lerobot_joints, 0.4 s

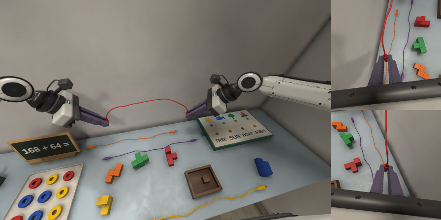R joints 90 64 -95 108 105 -50 -30, 502 -172 188, 27 57 -78, 92 -39 3, 11. L joints 99 65 -102 106 107 -56 -32, 496 211 197, 23 -48 -85, -92 -39 -4, 12. Torso joints 355. Base. Camera 151 -11 568, 72 -9 -69, -13 -99 0
{"right_j1.pos": 89.7, "right_j2.pos": 63.9, "right_j3.pos": -95.0, "right_j4.pos": 107.7, "right_j5.pos": 105.3, "right_j6.pos": -49.5, "right_j7.pos": -30.4, "right_grip.pos": 9, "left_j1.pos": 99.2, "left_j2.pos": 65.1, "left_j3.pos": -101.9, "left_j4.pos": 106.5, "left_j5.pos": 107.2, "left_j6.pos": -56.4, "left_j7.pos": -31.9, "left_grip.pos": 9, "t1.pos": 354.9, "forward.pos": 0.0, "left.pos": 0.0, "turn_left.pos": 0.0}

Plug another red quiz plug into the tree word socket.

{"right_j1.pos": 86.0, "right_j2.pos": 66.8, "right_j3.pos": -92.5, "right_j4.pos": 105.7, "right_j5.pos": 112.1, "right_j6.pos": -45.9, "right_j7.pos": -37.6, "right_grip.pos": 0, "left_j1.pos": 91.2, "left_j2.pos": 66.5, "left_j3.pos": -98.7, "left_j4.pos": 105.4, "left_j5.pos": 115.0, "left_j6.pos": -43.9, "left_j7.pos": -39.0, "left_grip.pos": 0, "t1.pos": 355.0, "forward.pos": -0.1, "left.pos": 0.0, "turn_left.pos": 0.0}
